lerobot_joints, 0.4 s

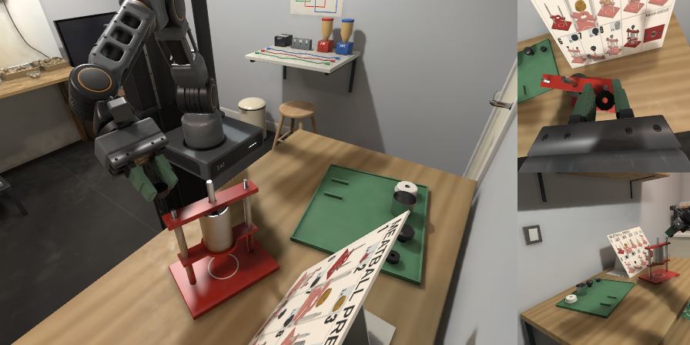R joints 60 21 91 55 50 93, 443 -416 257, 76 -5 -64, -6 -100 0, 28. Torso joints 476. Base. Camera 811 -605 545, -52 62 -58, 78 62 -4
{"j1.pos": 59.6, "j2.pos": 21.1, "j3.pos": 90.7, "j4.pos": 55.4, "j5.pos": 50.4, "j6.pos": 93.4, "grip.pos": 30, "t1.pos": 476.3, "forward.pos": 0.0, "left.pos": 0.0, "turn_left.pos": 0.0}

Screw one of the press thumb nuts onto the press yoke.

{"j1.pos": 56.9, "j2.pos": 24.6, "j3.pos": 88.4, "j4.pos": 55.9, "j5.pos": 47.7, "j6.pos": 94.9, "grip.pos": 0, "t1.pos": 476.3, "forward.pos": 0.1, "left.pos": 0.0, "turn_left.pos": 0.0}
